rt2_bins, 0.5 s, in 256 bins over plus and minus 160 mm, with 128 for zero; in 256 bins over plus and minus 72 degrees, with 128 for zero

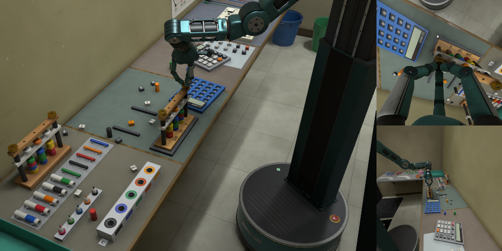R 456 -279 191, 1 0 -100, 90 43 1, 8, tips 0 -13 153, 9 5 152, -11 6 152. Base. Camera 1135 788 1008, -42 -65 -63, -84 54 0

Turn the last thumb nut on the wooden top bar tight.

0 128 128 132 128 128 196 238 128 128 128 128 128 127 128 128 128 128 128 128
